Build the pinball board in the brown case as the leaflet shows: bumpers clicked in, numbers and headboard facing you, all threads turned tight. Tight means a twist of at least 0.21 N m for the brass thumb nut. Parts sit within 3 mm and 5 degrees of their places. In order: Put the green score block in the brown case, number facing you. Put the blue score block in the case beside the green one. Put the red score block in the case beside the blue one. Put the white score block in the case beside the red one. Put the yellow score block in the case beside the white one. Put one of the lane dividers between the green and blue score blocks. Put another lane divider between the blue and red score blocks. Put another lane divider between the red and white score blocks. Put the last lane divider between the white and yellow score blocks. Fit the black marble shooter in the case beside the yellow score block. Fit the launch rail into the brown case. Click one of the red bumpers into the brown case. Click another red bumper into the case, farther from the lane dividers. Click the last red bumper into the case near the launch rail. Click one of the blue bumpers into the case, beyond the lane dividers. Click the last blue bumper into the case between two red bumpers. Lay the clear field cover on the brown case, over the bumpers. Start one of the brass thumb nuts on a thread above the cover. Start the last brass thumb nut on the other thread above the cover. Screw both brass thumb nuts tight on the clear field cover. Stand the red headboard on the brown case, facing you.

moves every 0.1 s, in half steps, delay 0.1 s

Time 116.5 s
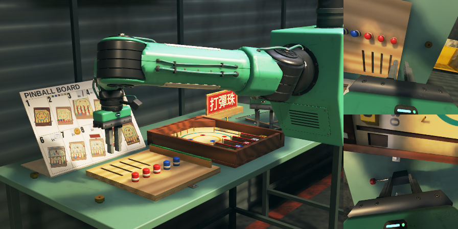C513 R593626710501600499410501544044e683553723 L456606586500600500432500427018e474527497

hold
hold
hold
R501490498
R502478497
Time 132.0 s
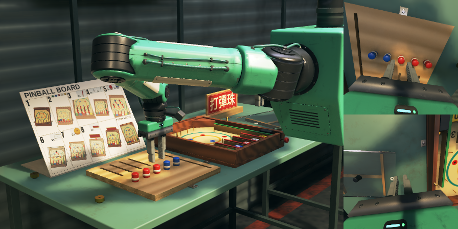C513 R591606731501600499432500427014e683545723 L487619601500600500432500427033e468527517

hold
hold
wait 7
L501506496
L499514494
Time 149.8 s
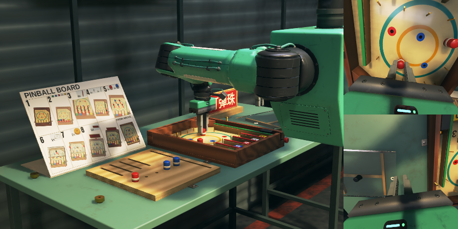C513 R591606731501600499432500427014e683546724 L530624700501600500432501427020e502541614

hold
R502498504500502500500 L499492497500500500512
R505498518500506500500 L499490497
R512498544500512500500 L499484497
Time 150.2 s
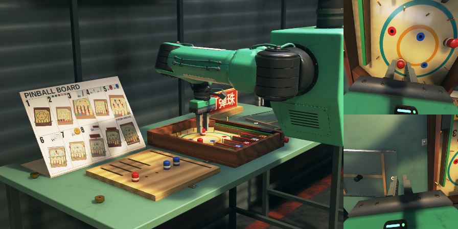C513 R592606732501600499431500427014e683546723 L530624700501600500432501427033e502541614

R518498567502520501500 L501478496e503486502
R520498578502524501500 L496454488e494468494
R519498573500522500500 L490434475
R511496548500514500500 L475440447
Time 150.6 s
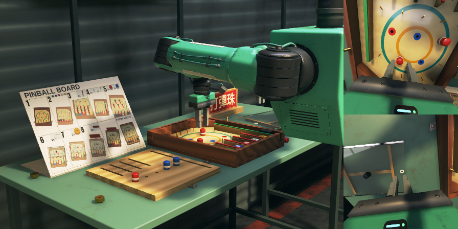C513 R595606747501600499422500438014e685545723 L530617699501600500432501427032e501536613

R505496525501508498500 L460458419500500500507
L446480393e428470417
L438494375e425472400
R502498497502500501500 L436500369e427480389
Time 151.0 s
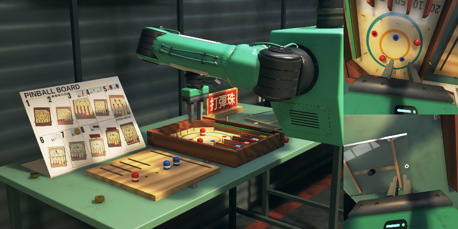C513 R596606752501600499419500442014e684546723 L520609681501600500432501427039e489528600

L437500367e435490388
R501496498 L436500369e442492380
L436500369e452492377
L434502368e459496370
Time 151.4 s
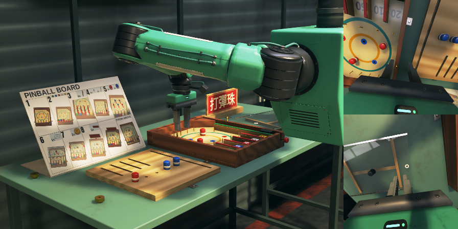C513 R596606752501600499419500442014e685545723 L507609654500600500432501427039e474524575

L436500369e469500369
L436504369e477506365
L436506369e486510361
L436516369e497514364
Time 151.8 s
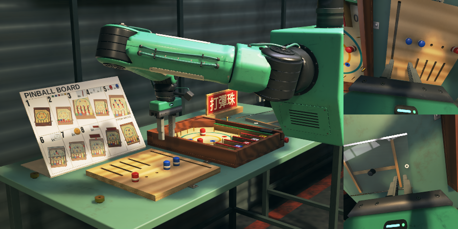C513 R596606752501600499419500442014e685545723 L493609628500600500432501427039e467523546

L436524369e507518363
L435528371
L438530375
L446528390
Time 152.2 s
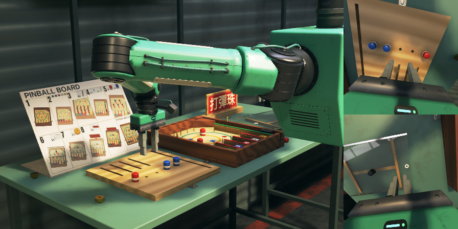C513 R596606752501600499419500442014e684546723 L479614601500600500432500427039e468527516

L456522411
L471512442e518506452
L487504470e509500479
L495500489
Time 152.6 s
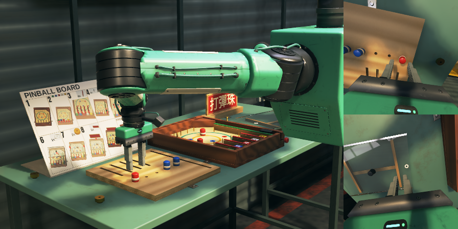C513 R596606752501600500419500442014e684545723 L471618585500600500432500427039e474532497

L501500496
hold
hold
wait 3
L503500499
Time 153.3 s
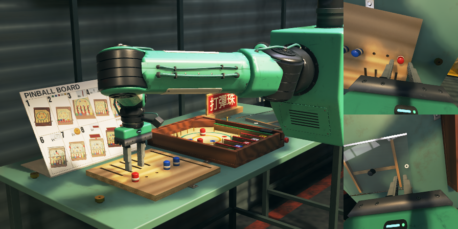C513 R596606752501600500419500442014e684545723 L470619584500600499432500427039e474532496

hold
hold
hold
L501504498
L503512499
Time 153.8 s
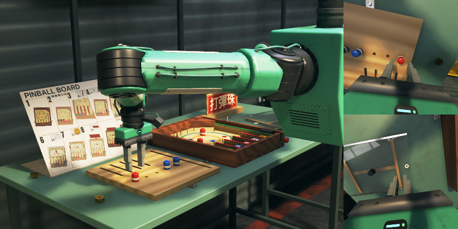C513 R596606752501600500419500442014e684545723 L471619584500600499432500427039e474532496

L503524499
L500530500
L498526499e496522507
L501514498e498522499
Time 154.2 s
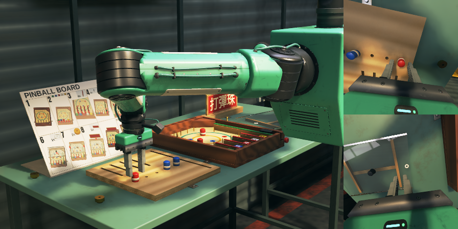C513 R596606752501600500419500442014e684545723 L471624584500600499432500427039e473534497

L502506497e499510502
L501500498e499504502
Le499502502
L501498498500500500461
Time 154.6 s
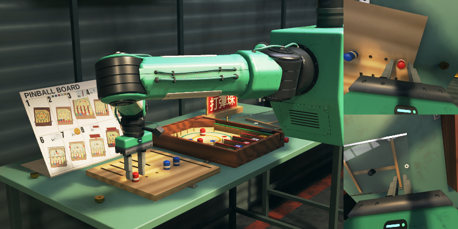C513 R596606752501600500419500442014e684545723 L471626584500600500432500427039e473536497

R501498498
hold
hold
hold
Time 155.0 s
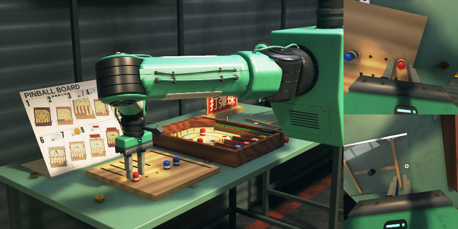C513 R596606752501600500419500442014e684546723 L471625584500600499432500427025e473537497

hold
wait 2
L501490498
L501478498
L503456499
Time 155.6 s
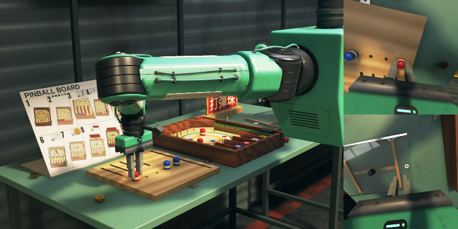C513 R596606752501600500419500442014e684546723 L471624584500600499432500427020e474537497

L507440504
L516430520e497474512
L530434539
L551454567
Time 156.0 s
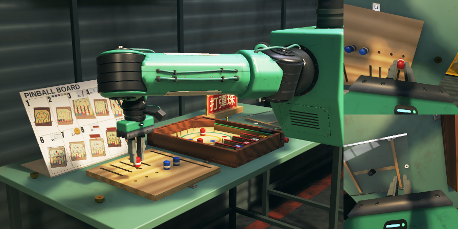C513 R596606752501600500419500442014e684546723 L473612587500600500432500427020e474533496

L568478590
L579494602e467476629
L583498607e475476637
L583498610e483486642
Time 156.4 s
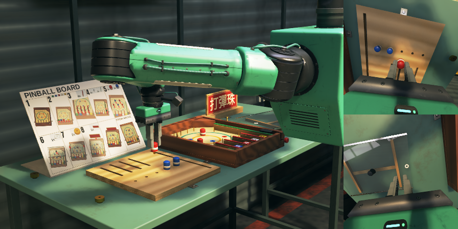C513 R596606752501600500419500442014e684545723 L487608606500600499432499427020e468528515

L583498610e493492641
L583498610e506494648
L583500610e515496641
L582498612e524502638
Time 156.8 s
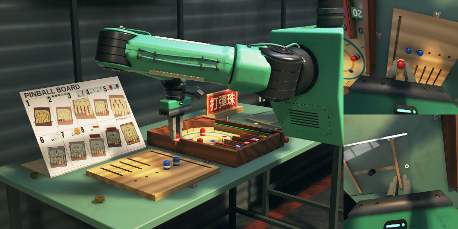C513 R596606752501600500419500442014e684545723 L505608630500600499432499427020e467525545

L582498612e536504639
L582498612e545508635
L583498610e554508629
L581500609e561512622
